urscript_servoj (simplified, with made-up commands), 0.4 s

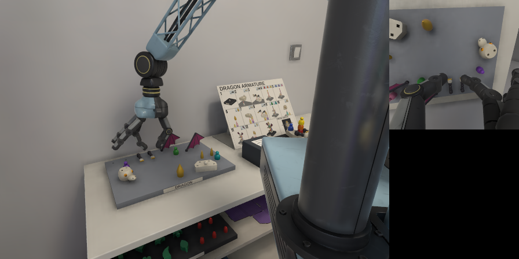R joints -32 45 30 100 -24 40 -48, 445 581 105, -6 9 -99, -51 85 10, 29, tips 0 -27 176, 30 124 157, 0 25 178, -30 124 157. Torso joints 516. Camera -233 291 409, 93 17 -34, 17 -98 -4
servoj([-0.5669, 0.7804, 0.5291, 1.7372, -0.4209, 0.7020, -0.8339])
rq_move(206)
set_thumb([0.000, -0.027, 0.176])
set_index([0.030, 0.124, 0.157])
set_middle([0.000, 0.025, 0.178])
set_ring([-0.030, 0.124, 0.157])
set_torso([0.516])

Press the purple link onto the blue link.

servoj([-0.7184, 0.8603, 0.4955, 1.6098, -0.4342, 0.7301, -0.7290])
rq_move(205)
set_index([0.030, 0.124, 0.158])
set_ring([-0.030, 0.125, 0.157])
